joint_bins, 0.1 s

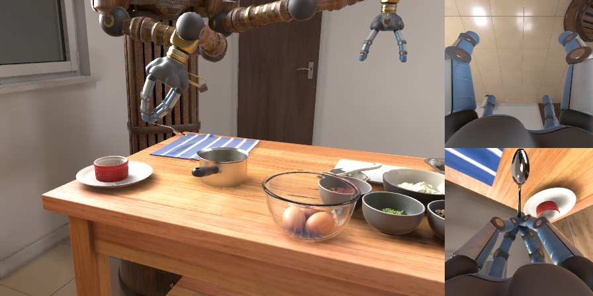R joints -55 76 80 93 -100 -89 19, 700 -230 149, -9 -44 -89, 58 -75 32, 0, tips 0 -9 179, 10 1 179, 0 9 180, -10 0 180. L joints 16 96 79 75 -93 -103 -3, 524 812 303, 0 0 -100, 0 -100 0, 195, tips 0 110 179, 110 0 179, 0 -110 179, -110 0 179. Torso joints 364. Camera 1791 -438 365, -89 36 -28, 37 93 1

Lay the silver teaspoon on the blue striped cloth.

121 132 134 139 137 125 137 0 128 128 128 128 128 128 128 128 128 128 128 128 128 128 128 128 128 128 128 255 128 128 128 128 128 128 128 128 128 128 128 128 128
